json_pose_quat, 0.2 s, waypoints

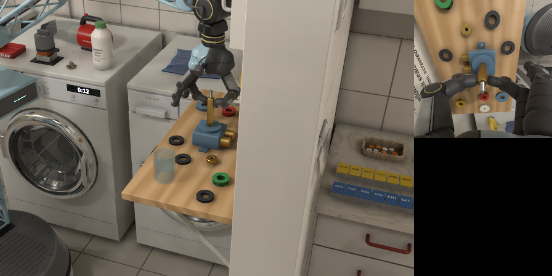R 833 235 1088, 0 -1 -100, -100 -7 0, 16, tips 0 -22 158, 30 95 176, 0 17 160, -30 95 176. Base. Camera 1459 -909 1799, -41 74 -53, 87 50 2
{"arm": {"position": [0.833, 0.235, 1.088], "rotation": [0.003, 0.732, -0.682, 0.003], "gripper": 0.016, "thumb": [0.000, -0.022, 0.158], "index": [0.030, 0.095, 0.176], "middle": [0.000, 0.017, 0.160], "ring": [-0.030, 0.095, 0.176]}, "base": [0.000, 0.000, 0.000]}

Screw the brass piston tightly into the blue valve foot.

{"arm": {"position": [0.834, 0.232, 1.087], "rotation": [0.002, 0.732, -0.681, 0.002], "thumb": [0.000, -0.023, 0.158], "index": [0.030, 0.094, 0.176], "middle": [0.000, 0.016, 0.160]}}
